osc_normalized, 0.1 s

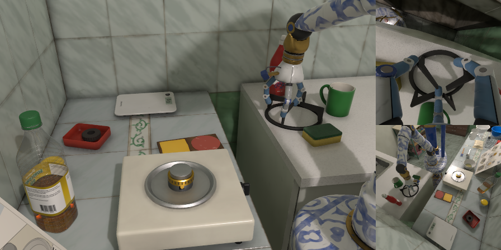R 513 -160 60, 8 3 -100, 76 -65 4, 83, tips 0 -53 147, 37 21 147, -46 27 147. Camera -135 630 552, 72 -48 -50, -56 -83 -1

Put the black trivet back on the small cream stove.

[0.000, 0.000, 0.000, 0.000, 0.000, 0.000, 0.34, 0.000, 0.026, -0.004, -0.030, -0.017, -0.010, 0.032, -0.015, -0.009]
